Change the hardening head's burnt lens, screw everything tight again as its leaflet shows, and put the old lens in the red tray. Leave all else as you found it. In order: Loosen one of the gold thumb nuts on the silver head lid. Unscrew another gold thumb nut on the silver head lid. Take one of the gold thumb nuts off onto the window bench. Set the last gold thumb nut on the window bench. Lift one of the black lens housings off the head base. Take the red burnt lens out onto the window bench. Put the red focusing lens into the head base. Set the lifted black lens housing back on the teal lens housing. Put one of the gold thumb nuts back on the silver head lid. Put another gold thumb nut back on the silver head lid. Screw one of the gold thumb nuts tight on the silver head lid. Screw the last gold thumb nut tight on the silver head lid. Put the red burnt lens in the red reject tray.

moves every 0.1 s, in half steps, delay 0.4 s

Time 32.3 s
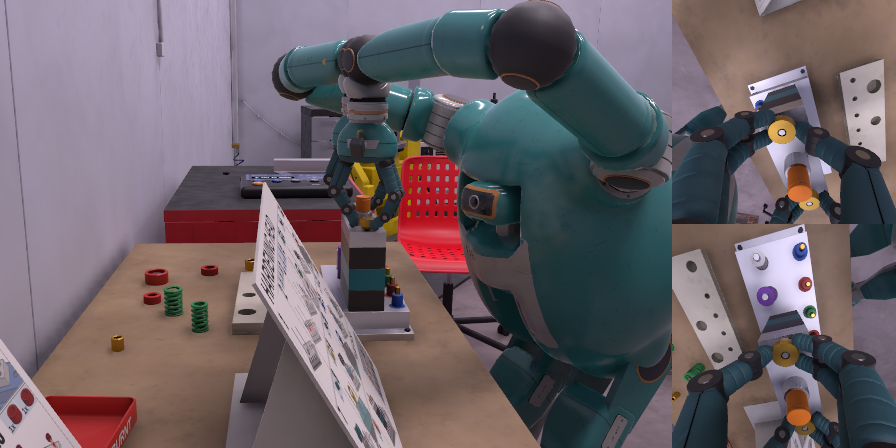C513 R508553533500600500600500500018t500482644i512516646m488517646e478503602 L510555506500600500402500519017t500518644i512483645m488482645e552491444

R502500501500414500500t500499500i500501500m500501500e497512498 L499500502500414500500t500501500i500499500m500499500
R502500501500448500500t500498500i500502500m500502500 L498500503500448500500t500501500i500498500m500498500
Ri500502500 L498500503
hold
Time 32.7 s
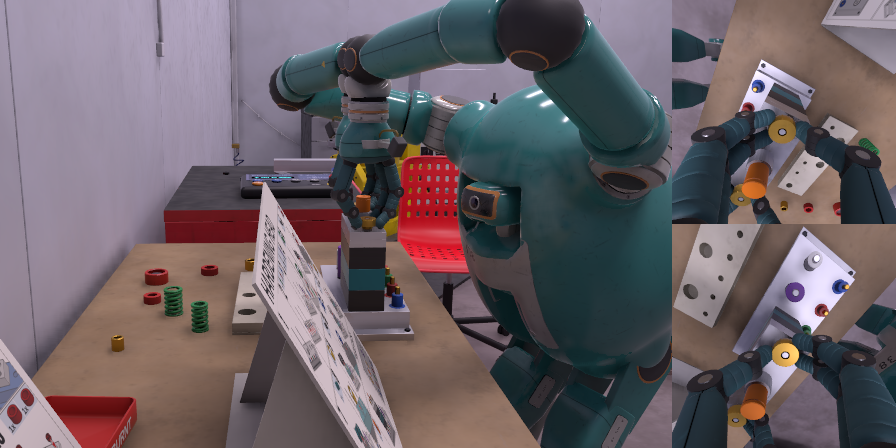C513 R508553533500600500569500572019t500481645i512516646m488517646e477508600 L510554505500600500418500443018t500518644i512484646m488483646e554486446

hold
R500500500500538500500 L500500500500536500500
R499500502500576500500t500501499 L500500500500576500500t500499499
R499500502500596500500 L500500500500596500500i500501499e492518494
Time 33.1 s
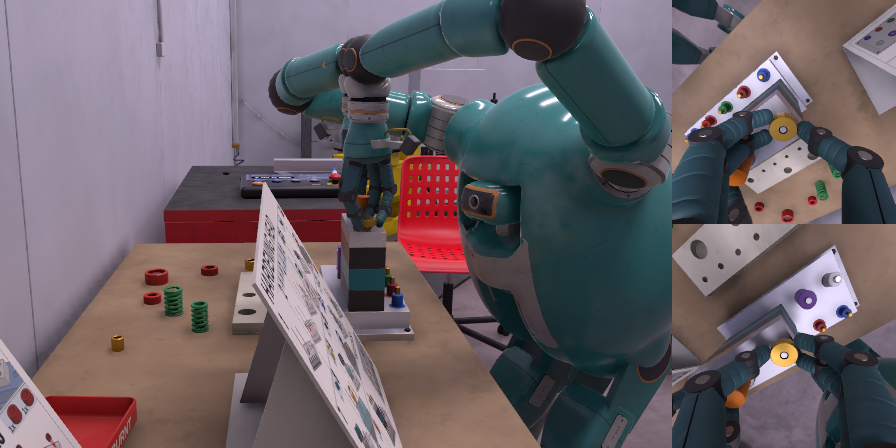C513 R508553533500600500543500590023t500478645i512518646m488519646e477510600 L510554506500600500440500420022t500521644i512481646m488481646e555483447

R500500500500602500500 L500500500500602500500
R500498500502606501500e505476507 L499500502500606500500
R500500500502608501500 L500500500502608501500
R500500500500608500500e507474508 L500500500502608501500e495518493
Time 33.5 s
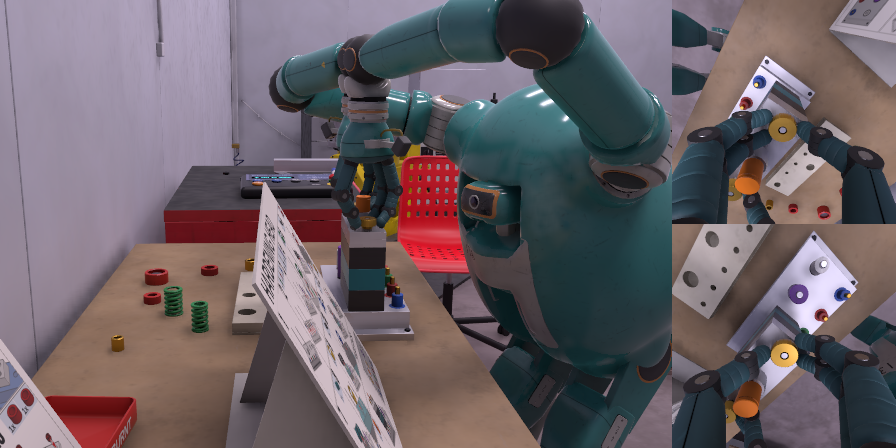C513 R508553533500600500573500568024t500478644i512519646m488520646e477509600 L510554506500600500415500447022t500521644i512481646m488481646e554486446

R502500501500606500500t500501501i500499500m500498500 L500500500500606500500t500503502i500498501m500502501
R500498503500600500500t500501500i500498499m500497499 L502500501499600502500t500496500i500504500m500505499
R500500500500580500500t500510497i500491497m500491497 L500500500502580501500t500486495i500511497m500512496
R500500500500514500500t500518492i500485494m500485494 L500500500500514500500t500479491i500517494m500516493
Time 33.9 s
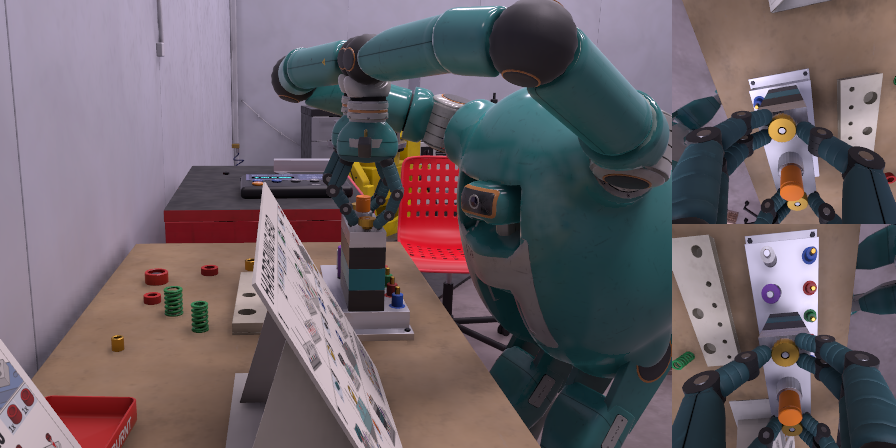C513 R508553533500600500600500495023t500479644i512519646m488520646e478504601 L510554506500600500403500525022t500520644i512481645m488481646e552490445

R498500499500446500500t500520492i500485495m500483494e497508498 L498500499500446500500t500486494i500510496m500511496
R498500499500408500500t500514495i500489497m500487496 L498498499500410500500t500487495i500510497
R498498499500396500500t500512496i500490498m500489497 L498498499500396500500t500486495m500512496
R500500500500394500500t500513495i500489497m500488496e494518495 L500500500498392499500t500484494i500512496m500513495e507474511
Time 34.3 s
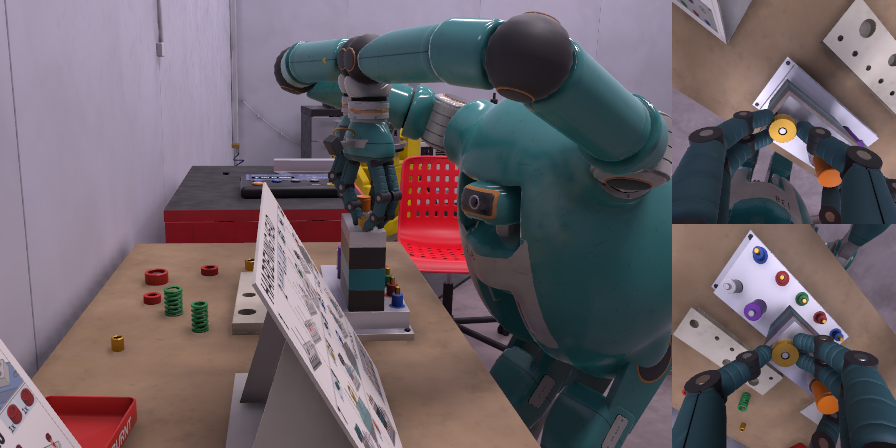C513 R508553533500600500577500437020t500480644i512516645m488518646e479500603 L510554506500600500437500577019t500519644i512483646m488483646e551495443

R500500500500392500500t500516494i500488496m500486495 L500500500498392499500t500482493i500514495m500515495
R500500500500392500500t500515494i500489495m500487495 L500500500500392500500t500481492i500515494m500516494
R500500500498394499500t500511496i500492497m500491497e495520493 L500500500500394500500t500486494i500512496m500512496e511472509
R500500500498400499500t500504499i500497499m500497499 L500500500500402500500t500495498i500504499m500504499
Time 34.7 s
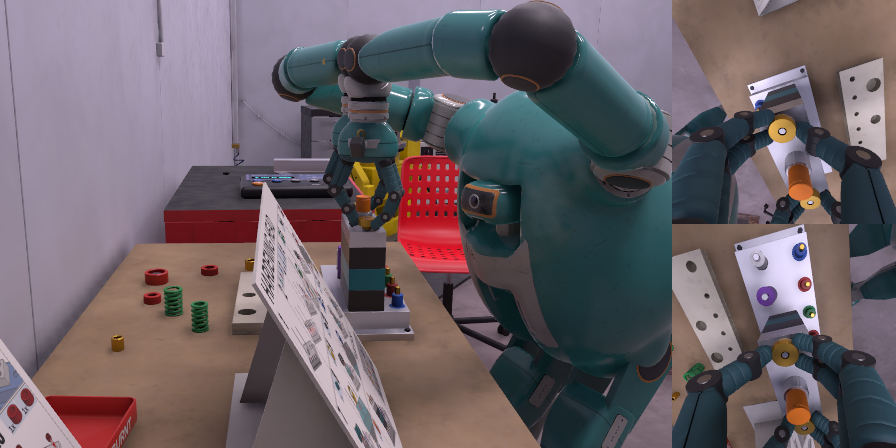C513 R508553533500600500600500500019t500481644i512516646m488517646e478504602 L510554506500600500402500520018t500518644i512483646m488483646e552492444

R500500500500420500500t500499500i500501500m500501500 L499500502500420500500t500501500i500499500m500499500
R500500500500486500500t500498500i500502500m500503500 L499500502500484500500t500502500i500498500m500498500
R500500500500554500500i500502500m500502500e502486507 L499500502500554500500t500501500
R500500500502590501500 L499500502500592500500
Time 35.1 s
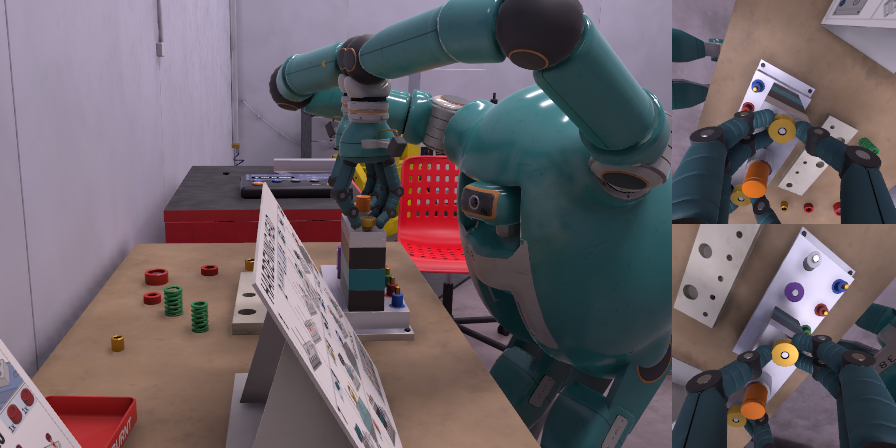C513 R508553533500600500569500572019t500481644i512516646m488517646e477508600 L510554505500600500418500443018t500518644i512483646m488483646e554486446

R500500500502602501500 L500500500500604500500
R500500500500606500500t500501500e505476509 L501500498500606500500e493520492
R500500500500608500500 L500500500500608500500
R500500503500608500500t500502500 L500500500500606500500
